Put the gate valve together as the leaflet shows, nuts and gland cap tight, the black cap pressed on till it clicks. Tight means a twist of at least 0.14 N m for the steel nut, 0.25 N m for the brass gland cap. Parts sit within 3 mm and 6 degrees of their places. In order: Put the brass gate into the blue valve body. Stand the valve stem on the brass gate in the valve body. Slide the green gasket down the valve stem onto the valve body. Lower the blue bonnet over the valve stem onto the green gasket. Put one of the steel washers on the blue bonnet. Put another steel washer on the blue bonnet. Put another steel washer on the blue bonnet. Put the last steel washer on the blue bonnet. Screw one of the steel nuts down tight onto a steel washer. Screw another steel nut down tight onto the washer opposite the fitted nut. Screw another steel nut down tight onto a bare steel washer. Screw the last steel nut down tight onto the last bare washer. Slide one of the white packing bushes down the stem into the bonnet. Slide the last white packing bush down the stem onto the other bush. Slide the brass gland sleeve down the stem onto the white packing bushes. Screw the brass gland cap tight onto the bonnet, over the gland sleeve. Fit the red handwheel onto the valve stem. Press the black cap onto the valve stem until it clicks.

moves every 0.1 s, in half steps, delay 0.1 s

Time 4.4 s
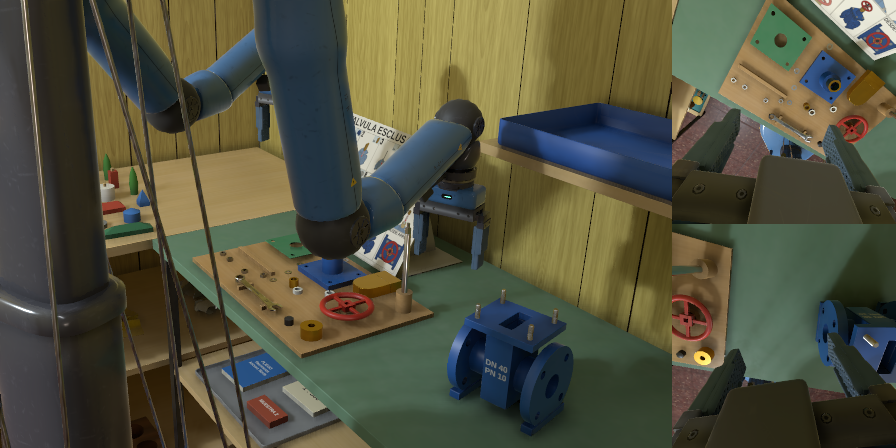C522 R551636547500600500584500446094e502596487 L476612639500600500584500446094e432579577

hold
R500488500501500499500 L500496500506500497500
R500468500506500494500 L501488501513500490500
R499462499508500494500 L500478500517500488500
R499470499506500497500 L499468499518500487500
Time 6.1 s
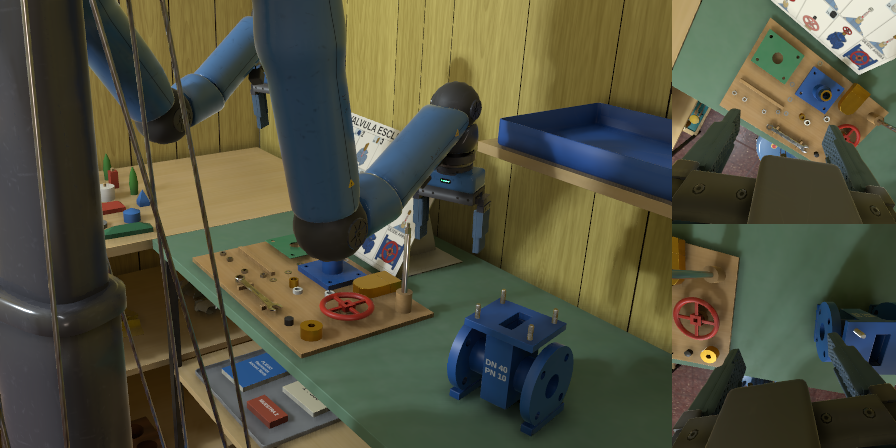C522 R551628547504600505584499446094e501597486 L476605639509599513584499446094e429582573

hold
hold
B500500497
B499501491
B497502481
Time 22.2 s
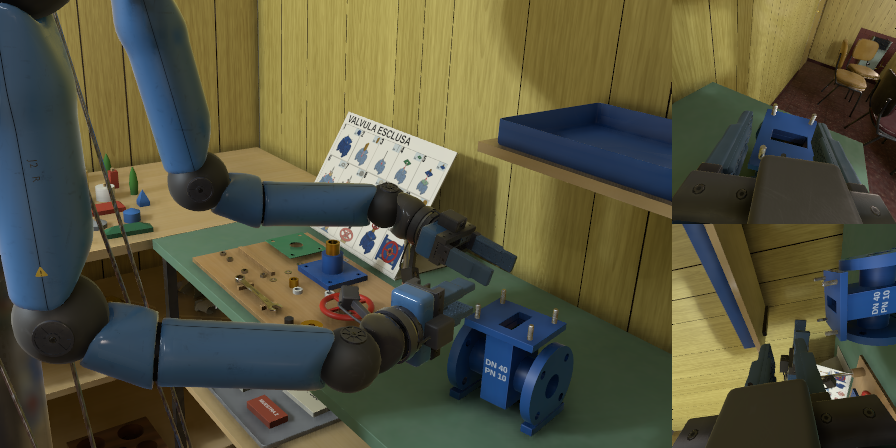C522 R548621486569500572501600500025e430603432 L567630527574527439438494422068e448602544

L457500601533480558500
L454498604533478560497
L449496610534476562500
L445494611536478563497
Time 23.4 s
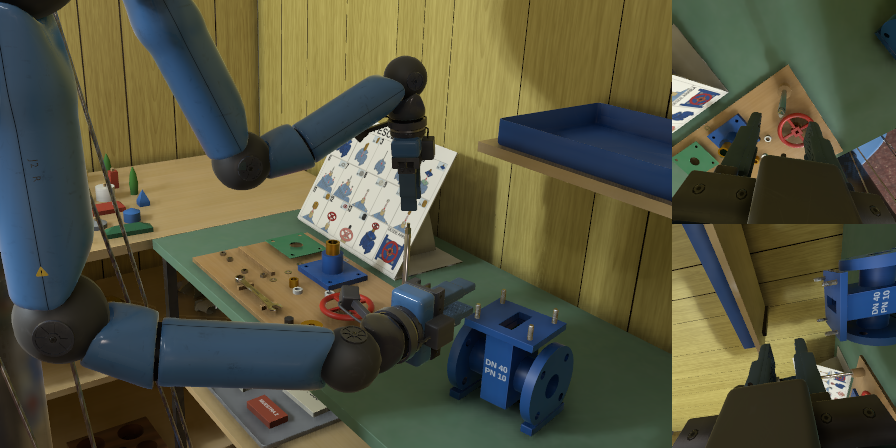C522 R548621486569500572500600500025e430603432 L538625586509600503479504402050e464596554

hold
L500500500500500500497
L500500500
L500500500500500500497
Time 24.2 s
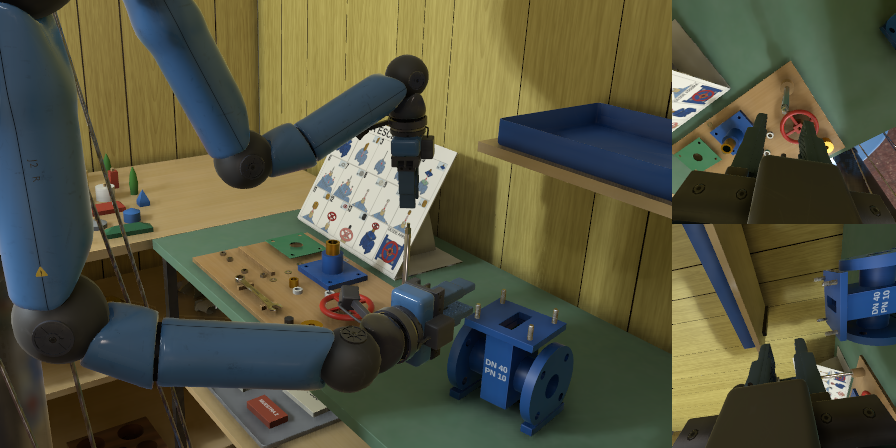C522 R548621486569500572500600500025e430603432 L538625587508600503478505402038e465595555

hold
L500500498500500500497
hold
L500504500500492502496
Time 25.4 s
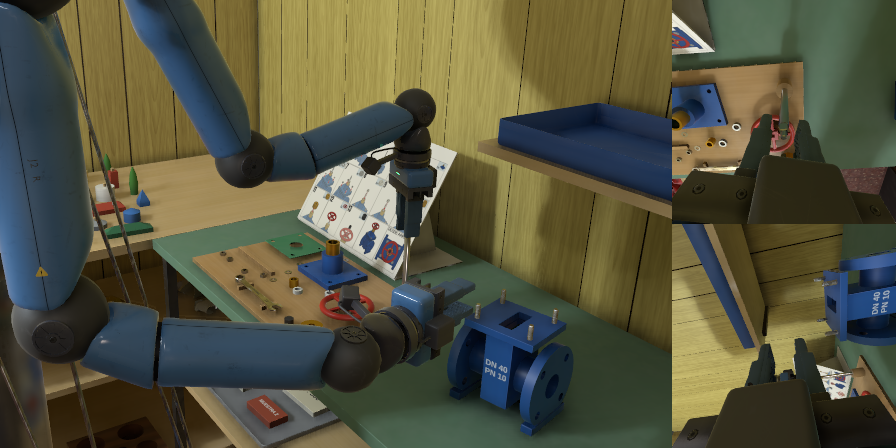C522 R548621486569500572500600500025e430603432 L538642587500600500532500405028e466595555

L500542498500500500500
L500530500
L500524500
L500516500500500500481
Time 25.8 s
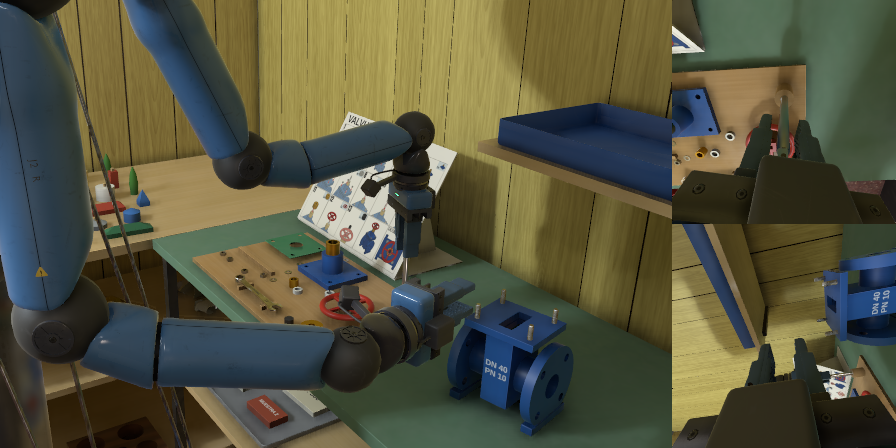C522 R548621486569500572500600500025e430603432 L538651587500600500532500405028e465596554

L500508500
hold
hold
hold
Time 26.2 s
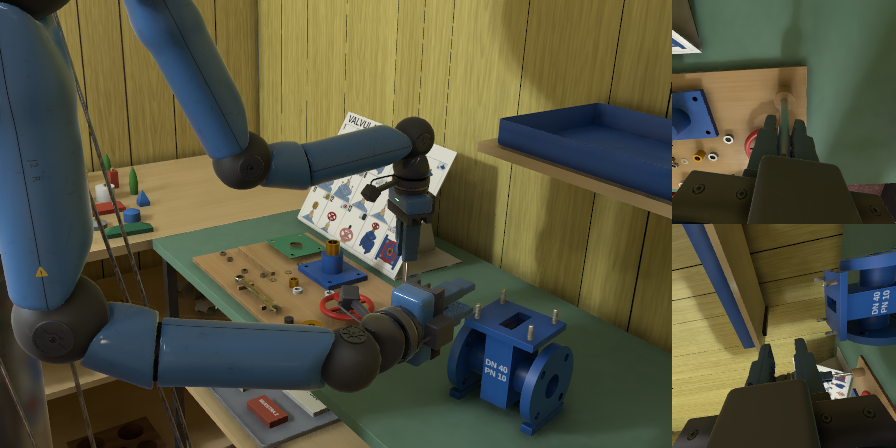C522 R548621486569500572500600500025e430603432 L538652587500600500532500405012e465596554

hold
L498488500
L498466500500500500497
L500446498500500500497
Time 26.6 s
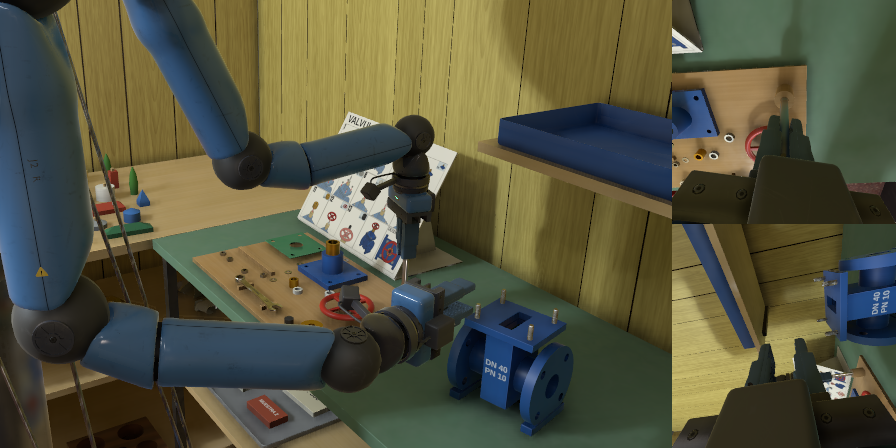C522 R548621486569500572500600500025e430603432 L537651587500600500532500405011e465596554

L501436496500500500497
L511438477500500500497
L530452437500496500497
L540460405500494498497
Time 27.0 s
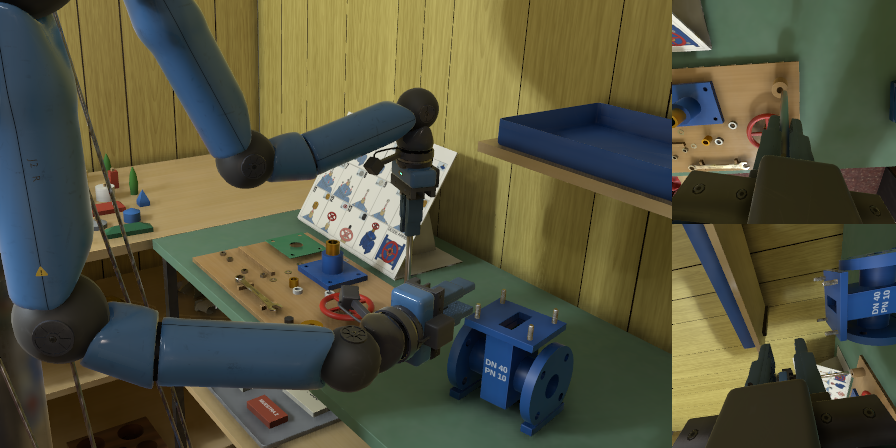C522 R548621486569500572501600500025e430603432 L540637580500600500533500406011e467595553

L539458391501492496497
L532450387502492491497
L524444389500492484497
L520438390498490476497
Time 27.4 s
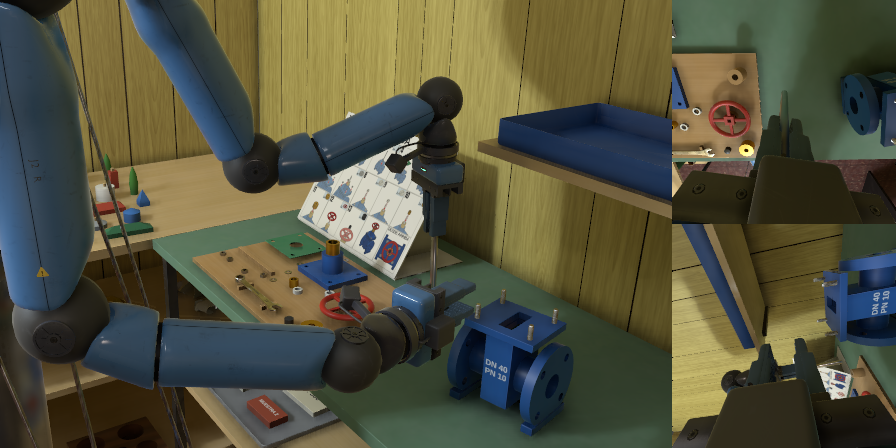C522 R548622486569500572500600500025e430603432 L547628559505600502538500408011e470595547

L518436390496490474497
L526440390493490481497
L541450391491490490497
L557466397494492500497
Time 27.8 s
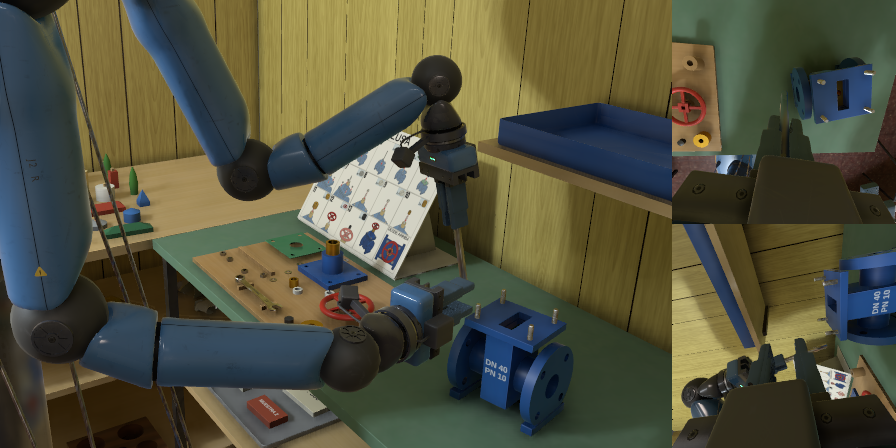C522 R548621486569500572501600500025e430603432 L553615535521598500544490411011e469595539

L572486410497494511497
L574500426499494519504
L566508449499494521500
L548510470500496518500
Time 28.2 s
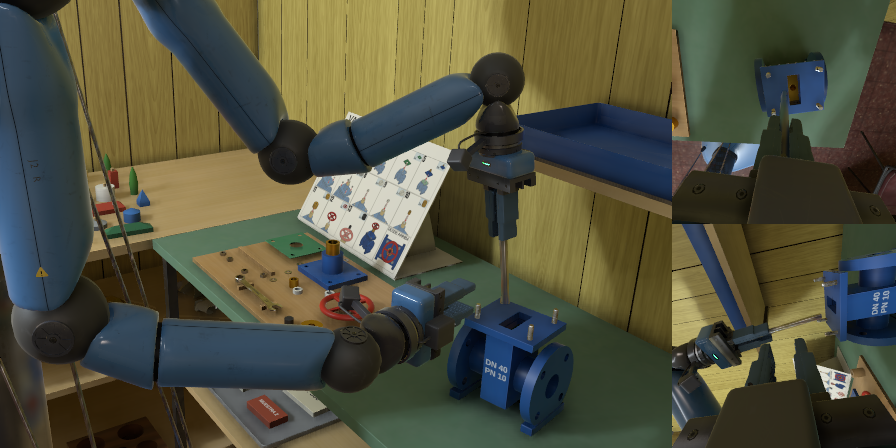C522 R548622486569500572500600500025e430603432 L568613516511599499550493414011e485585531

L528506487502498516500
R498498500 L512502497503500512500
L502500500
hold
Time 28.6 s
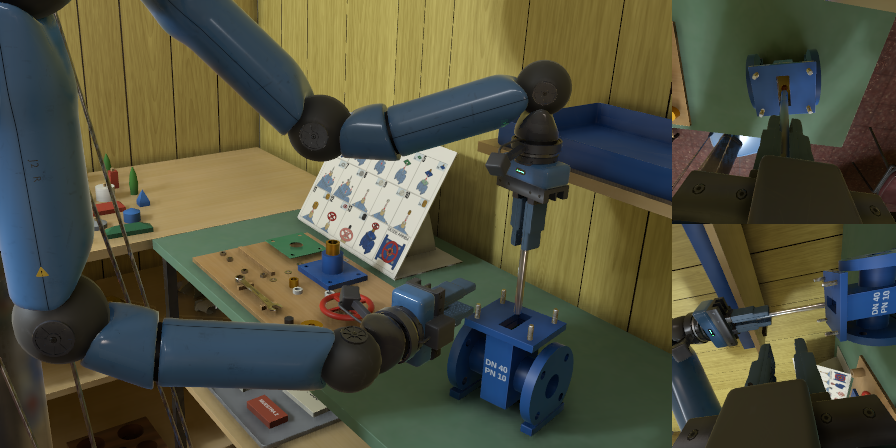C522 R548621486569500572500600500025e430603432 L573614513500600500552500414011e497575528

hold
hold
L500518502
L498536500
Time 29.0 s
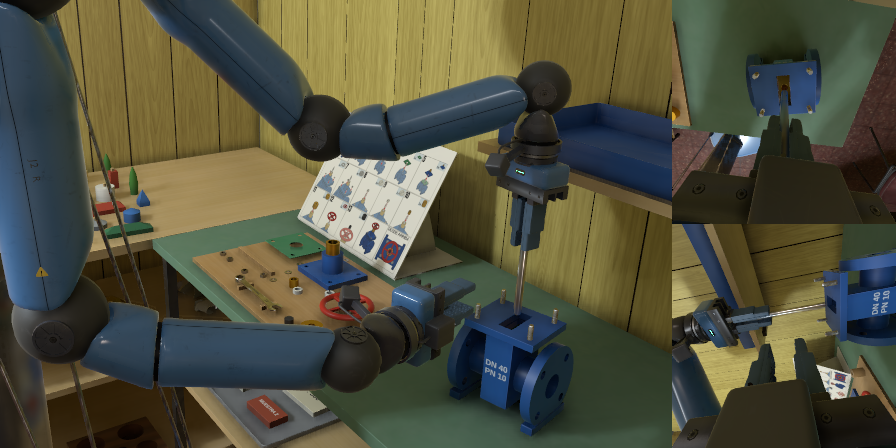C522 R548621486569500572500600500025e430603432 L573616513500600500551500414011e496575528

L498534500
L498522500
L498512500
hold
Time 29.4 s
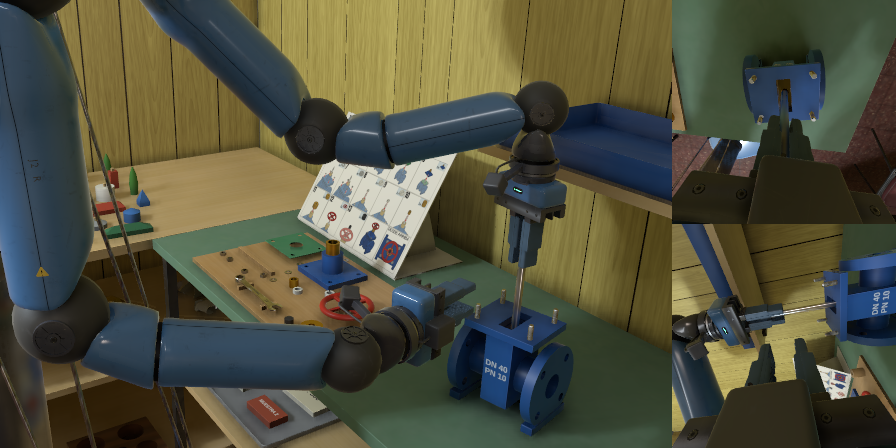C522 R548621486569500572500600500025e430603432 L573622513500600500551500414011e495576528

hold
hold
L500500500
L500504500
L500508500
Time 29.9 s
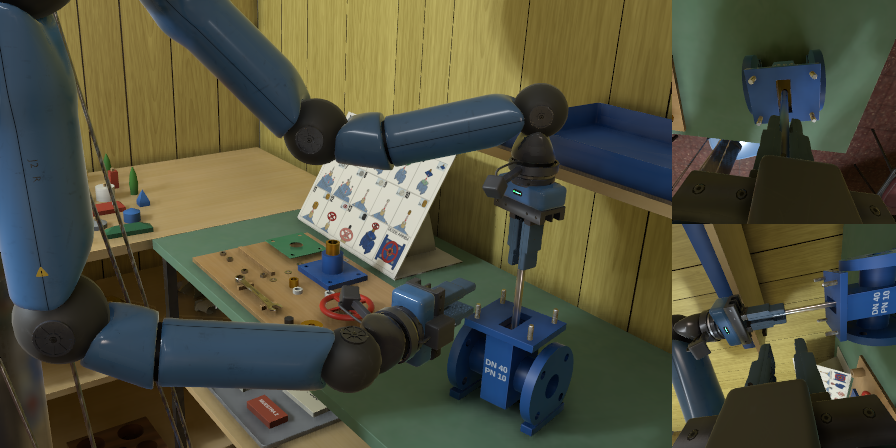C522 R548621486569500572500600500025e430603432 L573622513500600500551500414011e495576528

L498510500
L498510500
L500510500
L500510500
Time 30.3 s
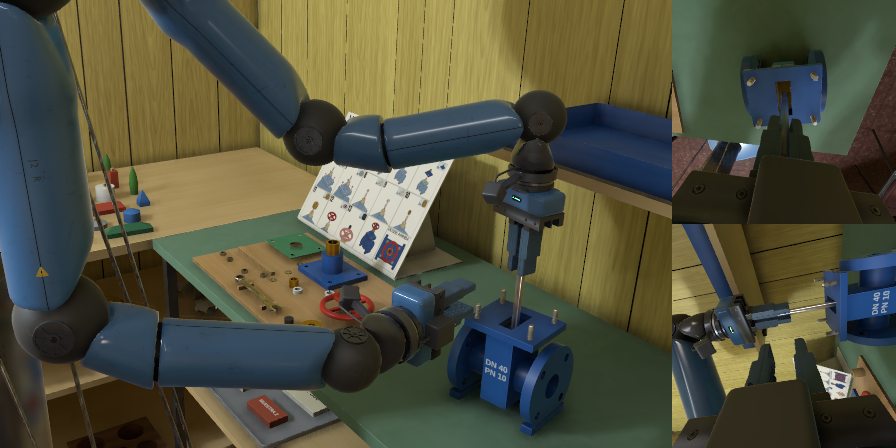C522 R548621486569500572500600500025e430603432 L573625513500600500551500414011e495577528

L500508500
L498508499
L498510499
L500510500
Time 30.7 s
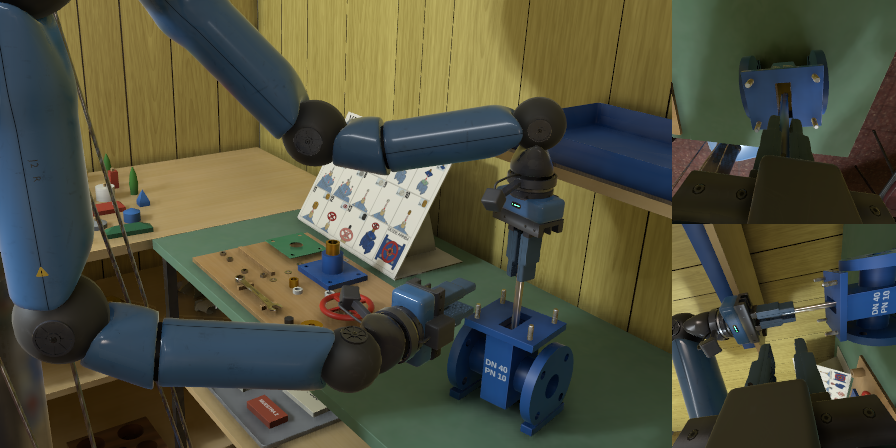C522 R548621486569500572500600500025e430603432 L573628513500600500551500414011e495577528

L500508500
L500508500
L498510500
L498506500
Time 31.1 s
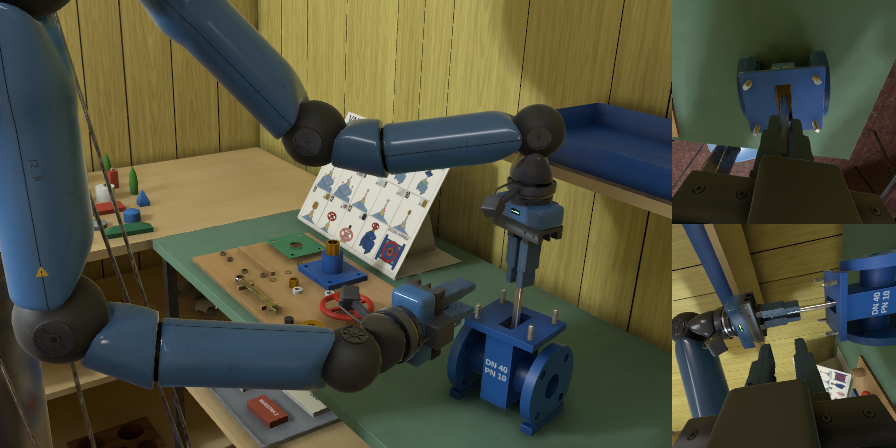C522 R548621486569500572500600500025e430603432 L573630513500600500551500414011e495577528

hold
L500504500
hold
L500500500
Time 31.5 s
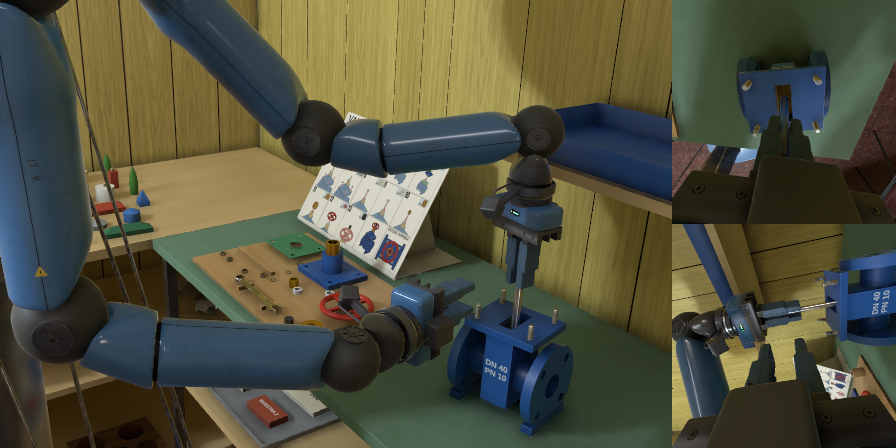C522 R548621486569500572501600500025e430603432 L573630513500600500551500414011e494577528

hold
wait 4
L500500500500500500525
hold
hold
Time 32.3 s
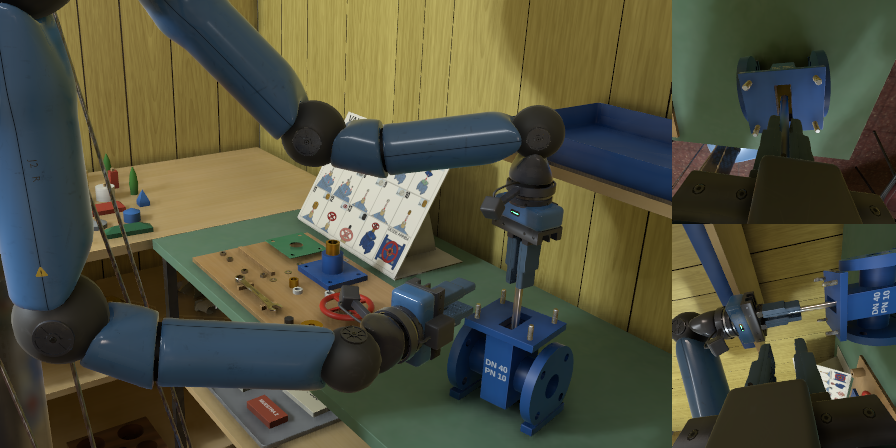C522 R548621486569500572500600500025e430603432 L573630513500600500551500414011e495577528

hold
hold
hold
L500492500
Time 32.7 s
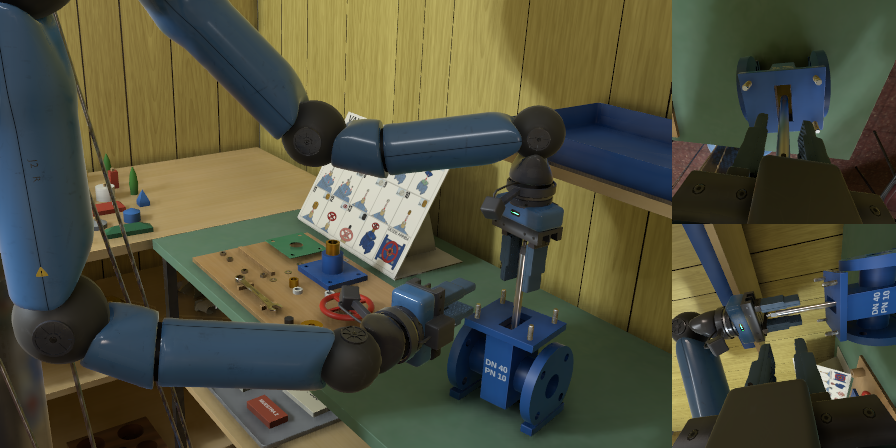C522 R548621486569500572500600500025e430603432 L573630513500600500551500414036e495577528

L500466500
L500434500499500496500
L502400500497500486500
L500392508495500481500
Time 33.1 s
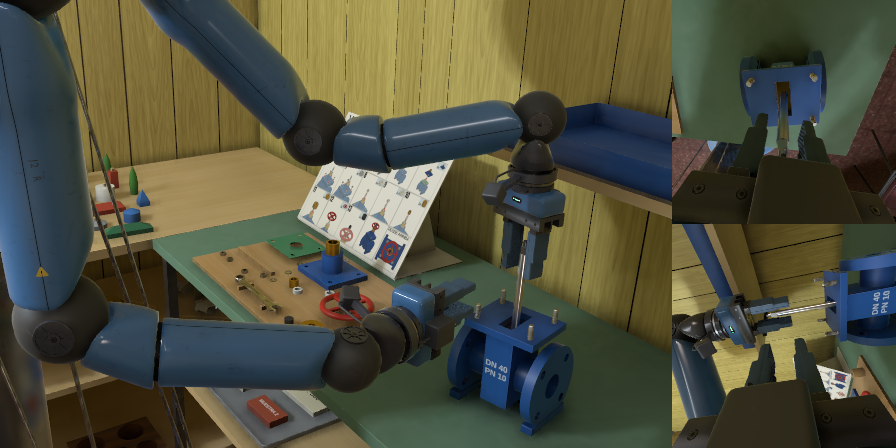C522 R548621486569500572500600500025e430603432 L573622513501600500551499414036e495577528

L482426546497500478500
L463472583500498482500
L452514605502498491500
L449540611504500499500
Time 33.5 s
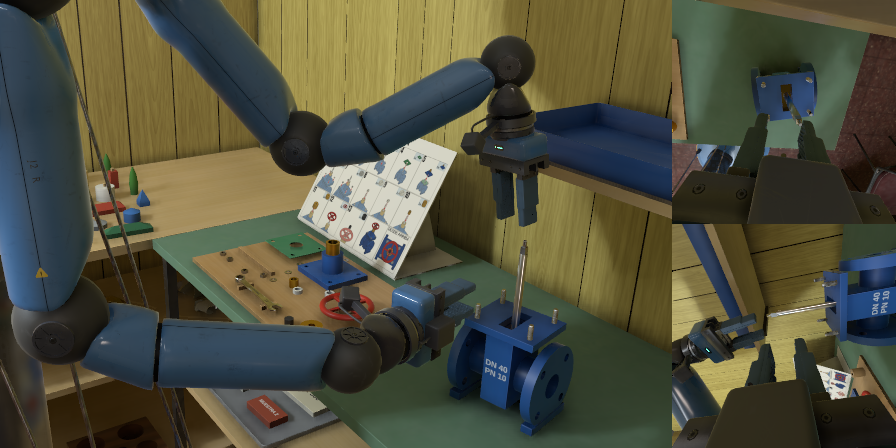C522 R548621486569500572500600500025e430603432 L570606522517599498551489415036e488583533

L447550612505500505500
L446552608504498507500
L446552606502498510500
L444552607503500514524
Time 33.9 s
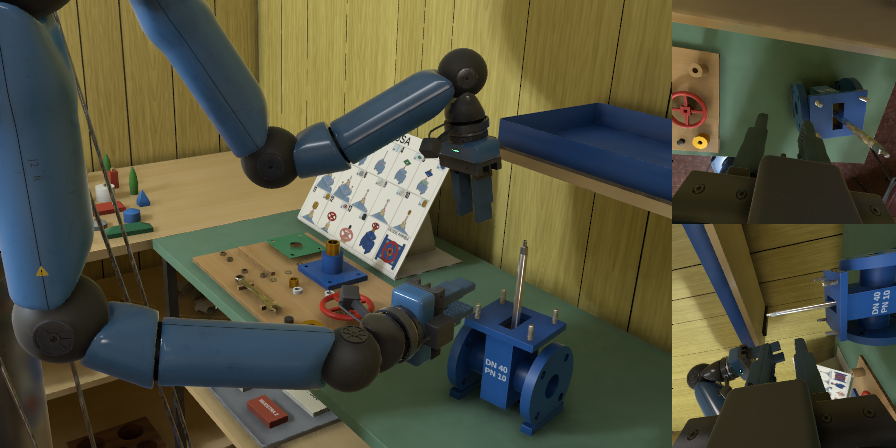C522 R548621486569500572500600500025e430603432 L558616547515599500552492415036e476591542

L444552607502500516500
L444552607500498516500
L446552608499498513500
L448552606499500511500
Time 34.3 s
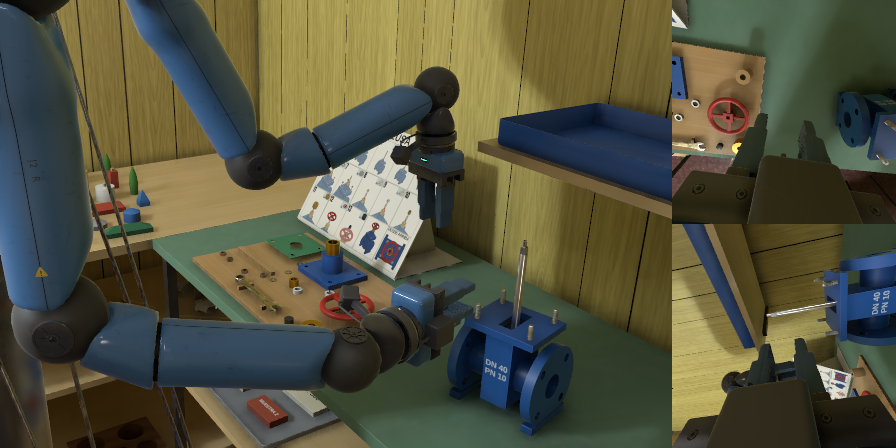C522 R548621486569500572500600500025e430603432 L546628570504600501552498415044e470594550

L448550606
L448548608
L448550608502498500500
L448550606
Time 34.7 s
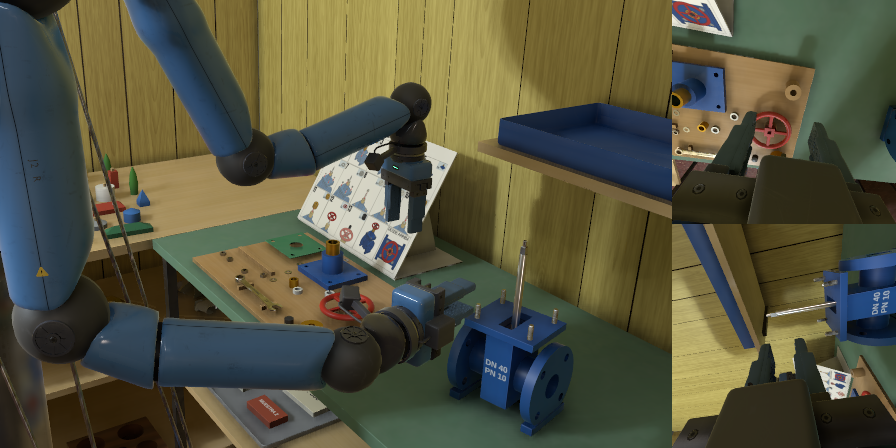C522 R548621486569500572500600500025e430603432 L533641597500600499553500415060e464595559

L448550608
L450550607
L446550606
L441550603
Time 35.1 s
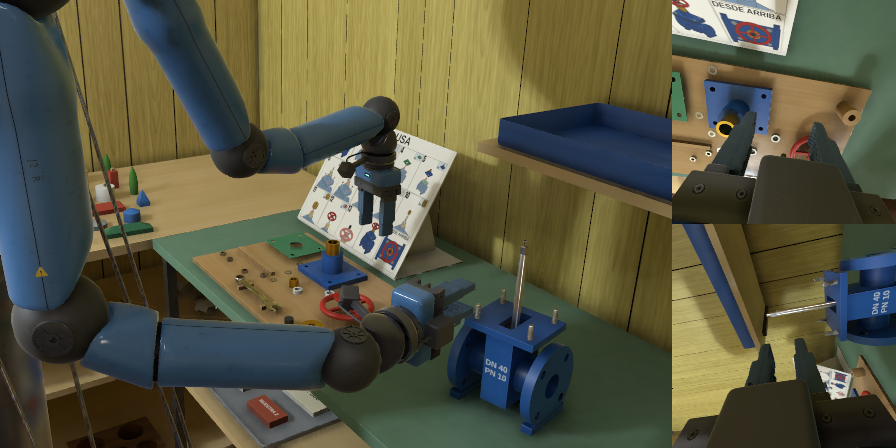C522 R548621486569500572500600500025e430603432 L523651618500600499553499415060e462594566

L433548597502498500500
L424548591
L416544578
L414540567
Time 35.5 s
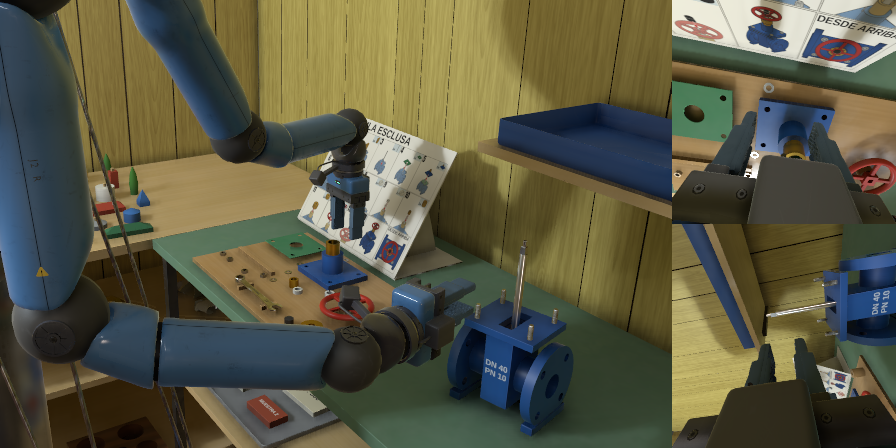C522 R548621486569500572500600500025e430603432 L505664641500600499554499416060e459590579

L422532550
L434524535
L454514522
L472508511
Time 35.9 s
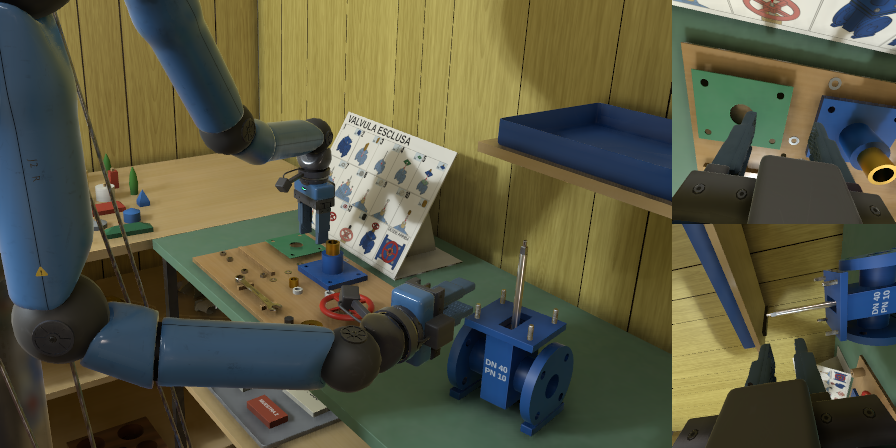C522 R548621486569500572500600500025e430603432 L489670651500600499554499416060e454589583

L486504503
L496500501
hold
hold
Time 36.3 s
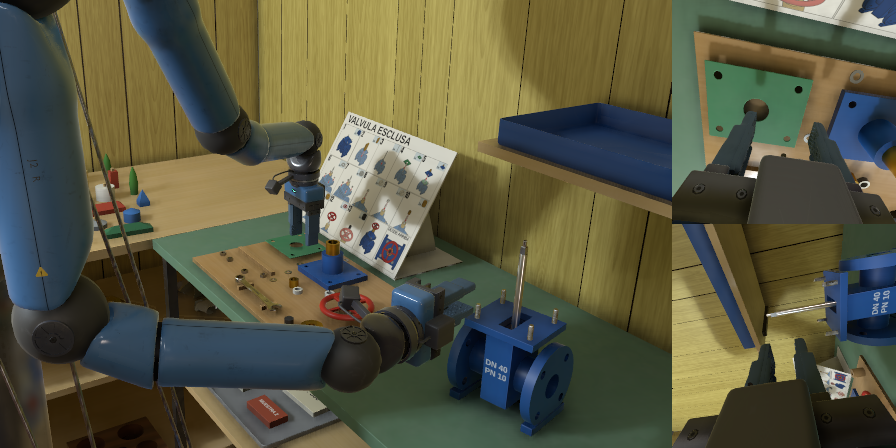C522 R548621486569500572500600500025e430603432 L487671652500600500554500416060e453589583

R512480516 L500512502
R526460531 L499524502
R532452539 L499526502
R532454537 L500524502
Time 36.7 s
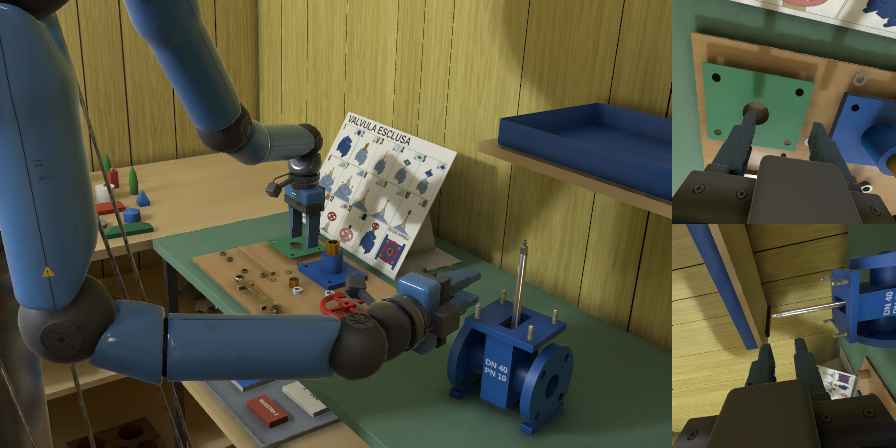C522 R552616490569500572500600500025e435603433 L486674652500600500554500416060e454588585

R524464529 L500520500
R515476517 L500516500500498500478
R506488507
hold
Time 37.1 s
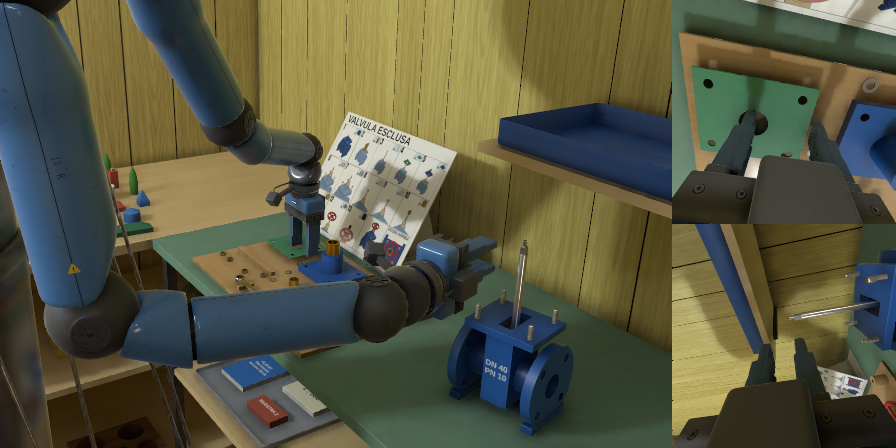C522 R556610496569500572500600500025e438603434 L487678652500600500554500416060e455587587

L500500498
hold
R500500500 L500500500
L500496500
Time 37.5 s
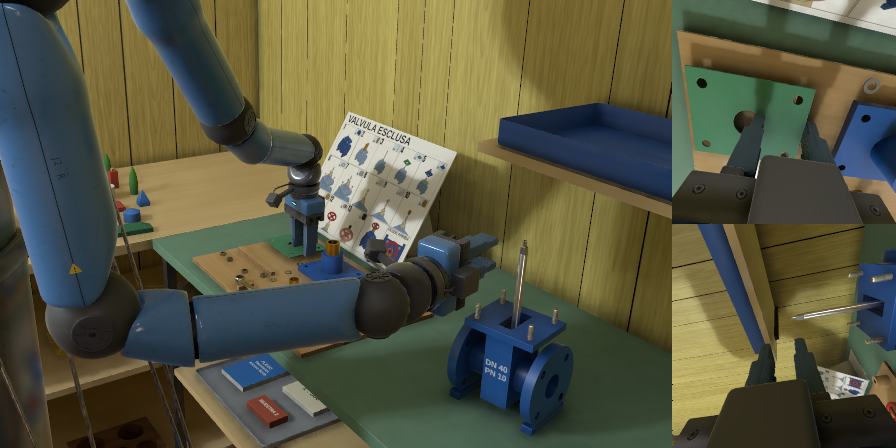C522 R556609496569500572500600500025e438603434 L487679652500600500555500416043e455587587

L500474500500500500494
L501448498
L510422483
L524408463
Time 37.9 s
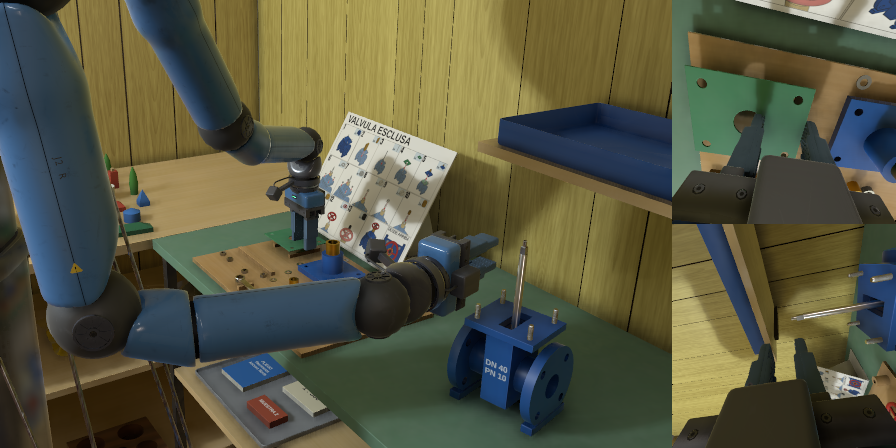C522 R556609496569500572500600500025e438603434 L487673652500600500555500416043e453589584

L540418437500498500500
L554434412500496500500
R500500500 L562448402498496500500
L566452399498496500500
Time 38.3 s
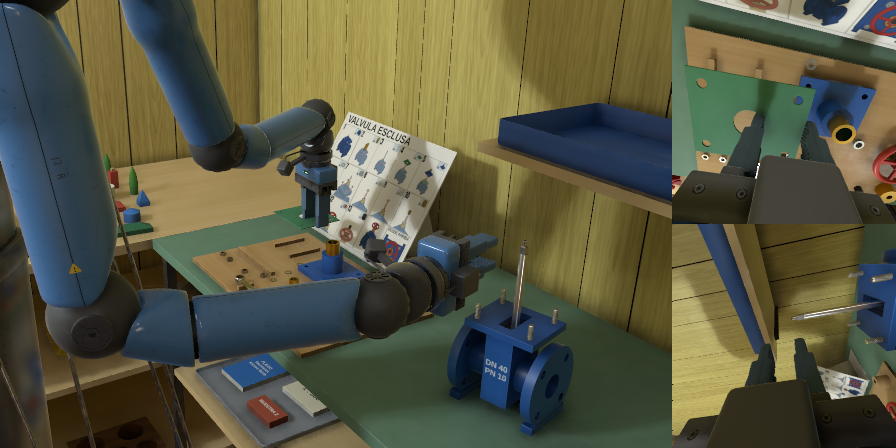C522 R556609496569500572500600500025e438603434 L497654637500600501556501417043e452596568

L566454399498496500500
L563456398498496500500
L563458398498496499500
L566456399498494499500
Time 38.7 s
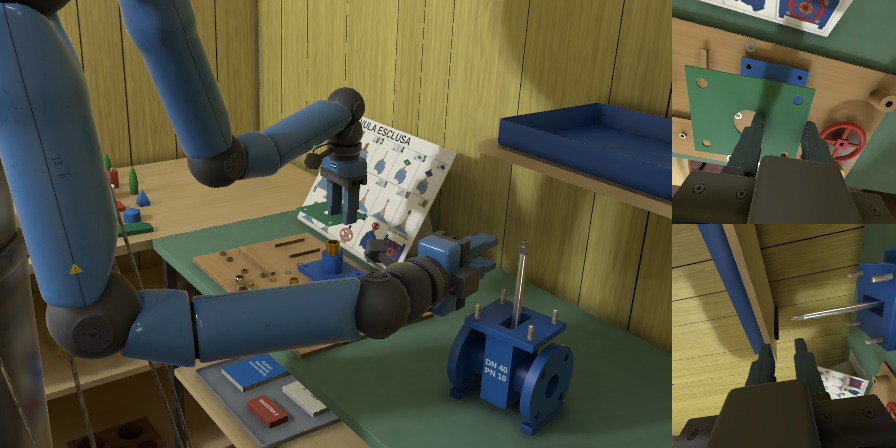C522 R556609496569500572500600500025e438603434 L509645617499600501559501419043e453598561

L566456399498494500500
L567456397500496498500
L568456399502496493500
L568456401503494487500
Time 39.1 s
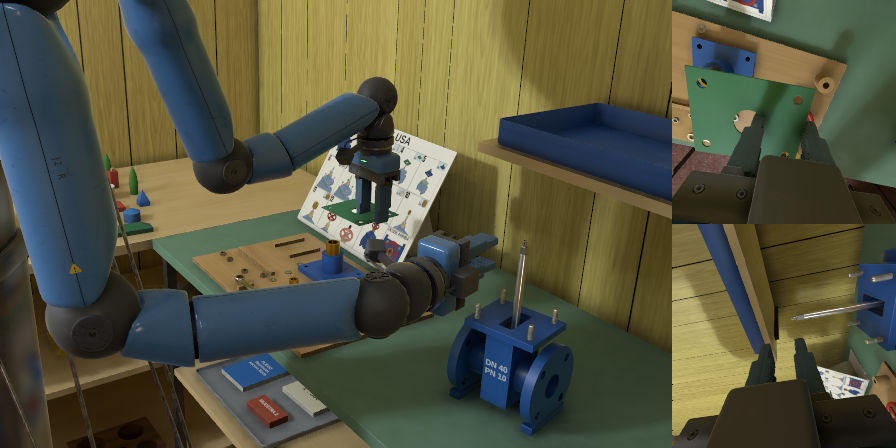C522 R556609496569500572500600500025e438603434 L523636595500600501562500421043e457598555

L570456398502494485500
L569454396501496485500
L570454398499496486500
L568456399497496486500
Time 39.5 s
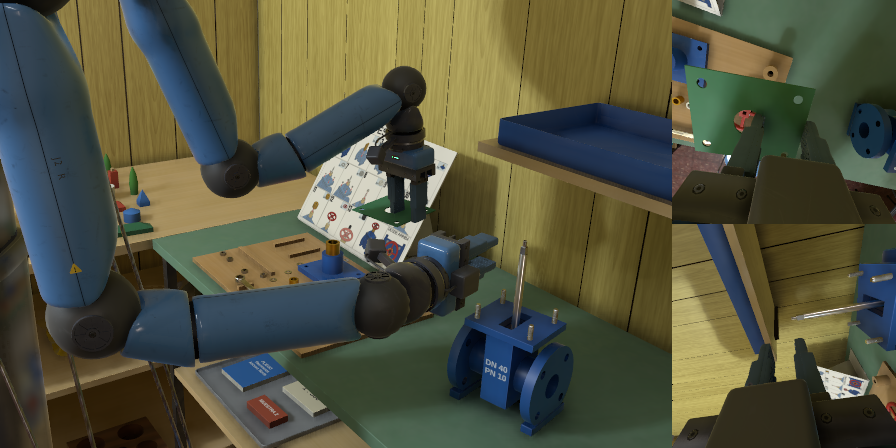C522 R556609496569500572500600500025e438603434 L538626573510599504565496424043e461598549

L567456397495496489500
L568454399496496491500
L567454397494496493500
L565456397493496496500
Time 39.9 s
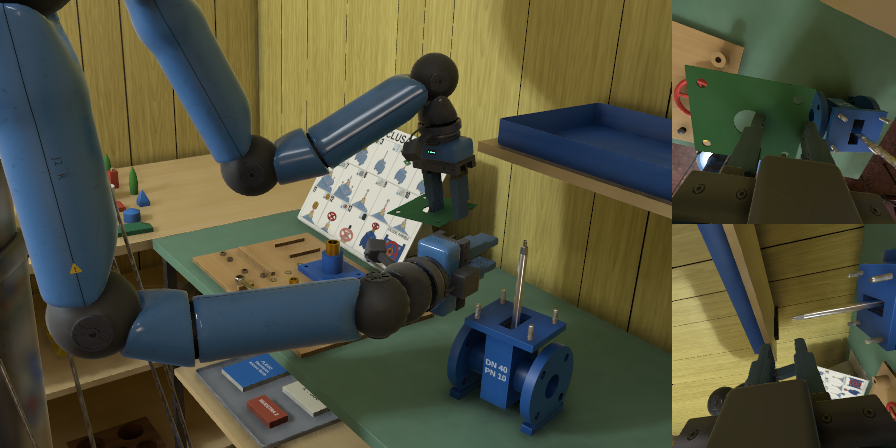C522 R556609496569500572500600500025e438603434 L553617551518598502567489426043e471594543

L565460397494496501500
L565466395495496505500
L561478398497496511500
L556488404499496519500
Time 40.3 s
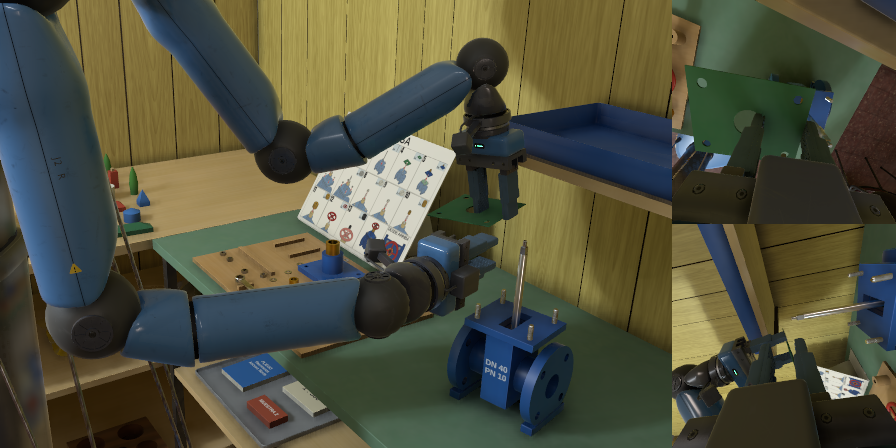C522 R556609496569500572500600500025e438603434 L567608528517599499569487429043e486585535

L548500418500498518500
L537510435502498516500
L525512459501498512500
L515510476500500506500
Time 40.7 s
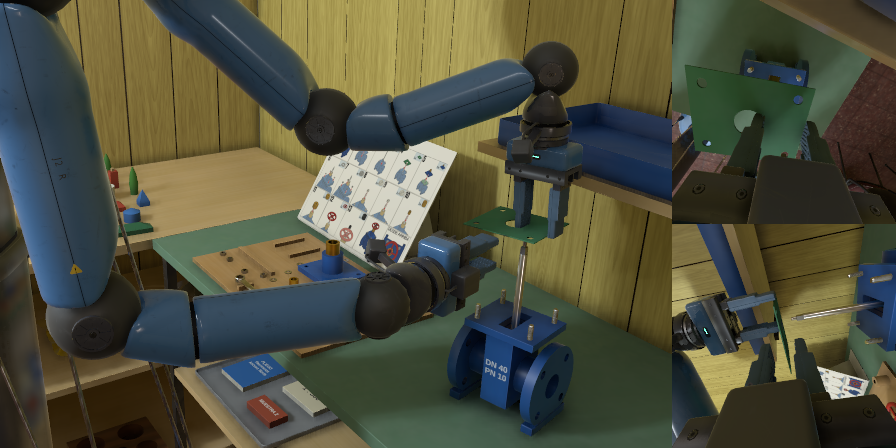C522 R556609496569500572500600500025e438603434 L579608509502600500572499431043e502568525

L504506491500500502500
hold
hold
hold
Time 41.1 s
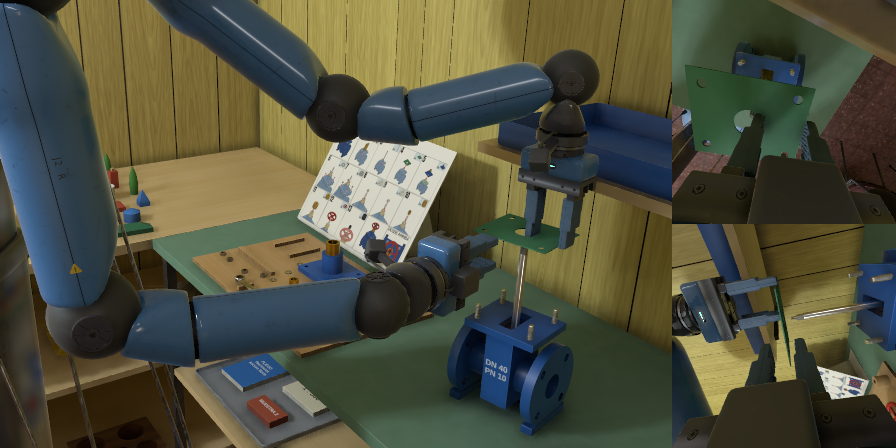C522 R556609496569500572500600500025e438603434 L580609507500600500572500431043e503567524

hold
hold
L500500502
L500500502
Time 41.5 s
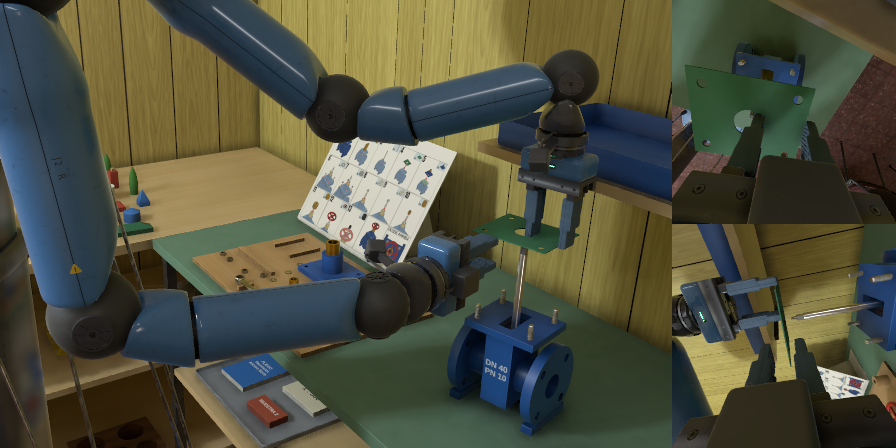C522 R556609496569500572500600500025e438603434 L580610507500600500572500431043e503567524

hold
L500500500
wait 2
R511500512
R525500525
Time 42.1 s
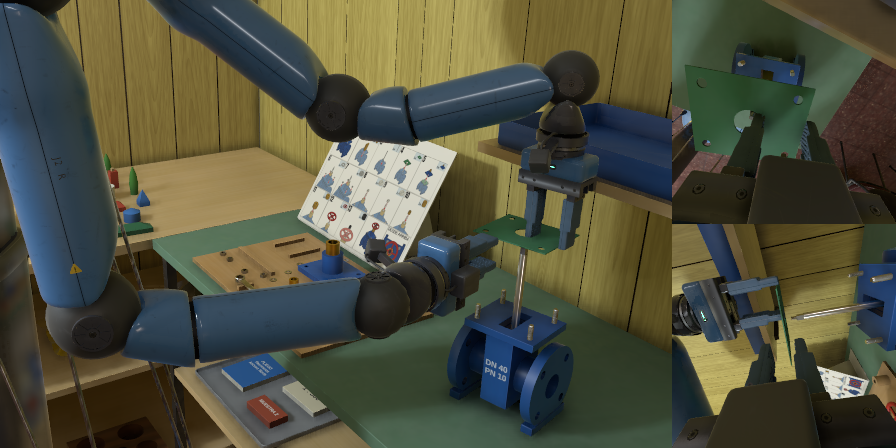C522 R556609496569500572500600500025e438603434 L580610507500600500572500431043e503566524

R531500534
R534500537
R531500534
R525500527
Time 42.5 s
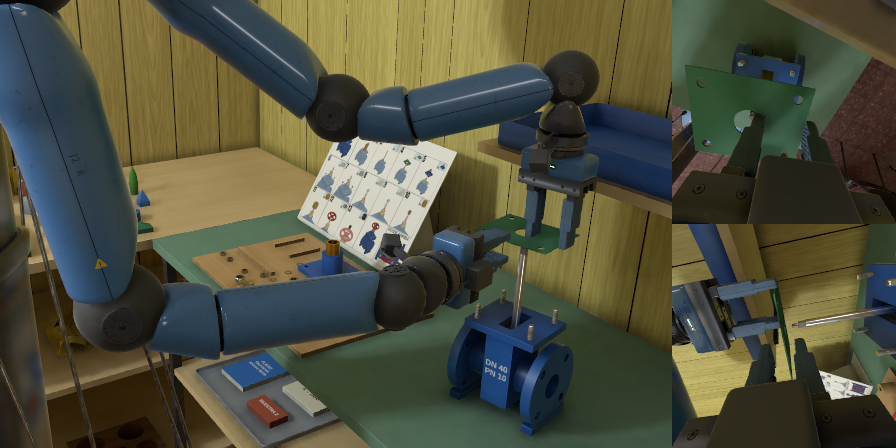C522 R563609503569500572501600500025e446602437 L580610507500600500572500431043e503566524

R517500518
R511498512
R506500507
hold
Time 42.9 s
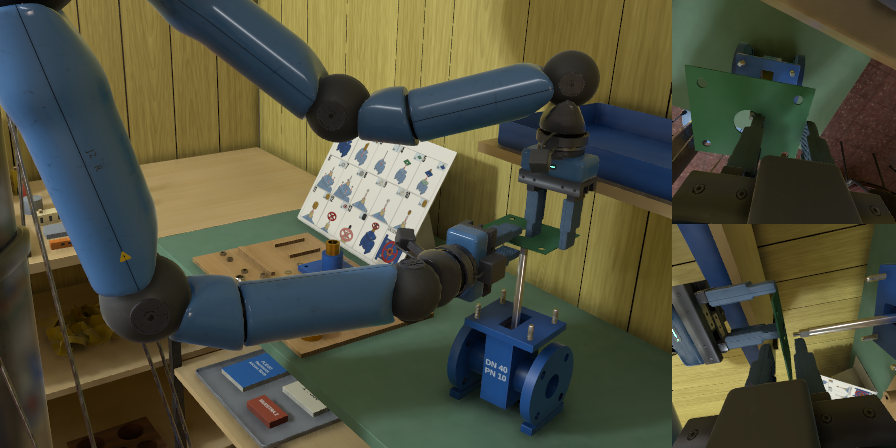C522 R567609508569500572501600500025e452600439 L580610507500600500572500431043e503566524

hold
R498498499500500500475
hold
hold
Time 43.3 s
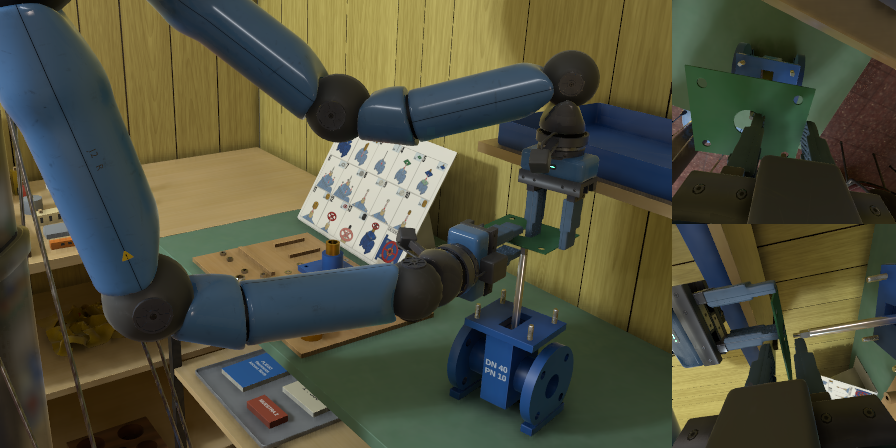C522 R567609508569500572500600500025e452600439 L580610507500600500572500431043e503566524

R500500500
hold
hold
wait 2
L498498500500500500510
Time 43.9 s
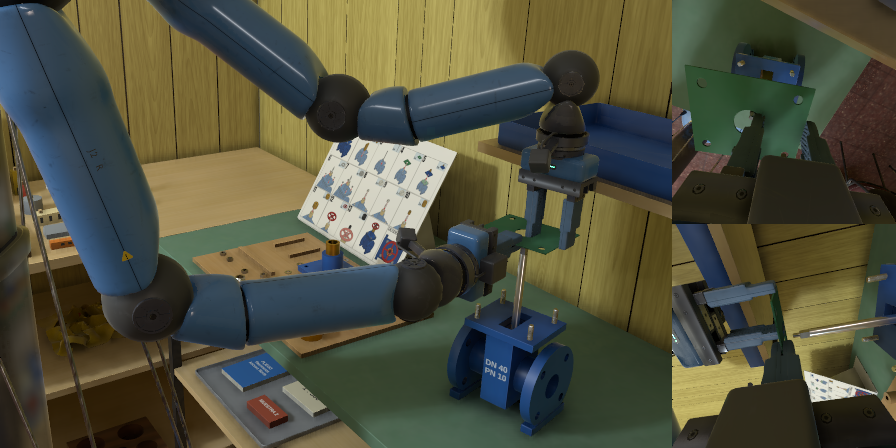C522 R567609508569500572500600500000e452600439 L580610507500600500572500431043e503566524

L498498500500500500509
hold
hold
hold
L500500500
